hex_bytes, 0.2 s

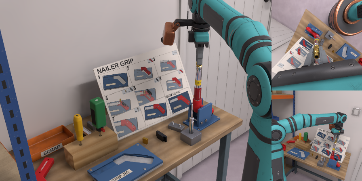R 218 557 1208, 0 100 1, -5 1 -100, 18. Base. Camera 1615, -2 49 87, 100 4 0

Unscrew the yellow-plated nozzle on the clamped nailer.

8007FE7FE8027FA2D9FF9800800800
